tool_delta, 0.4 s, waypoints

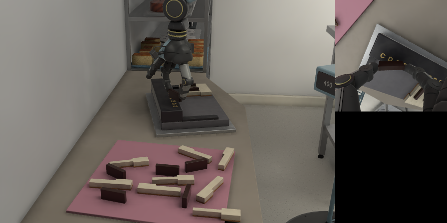R 24 476 1331, -3 100 3, -54 -4 84, 61, tips 0 -42 175, 30 126 155, 0 42 179, -30 123 159. Base. Camera 610, 0 39 92, 100 0 0

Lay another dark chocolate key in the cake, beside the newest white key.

R440543501499495596485t500504499i500500500m500495499r500502498 B500500500
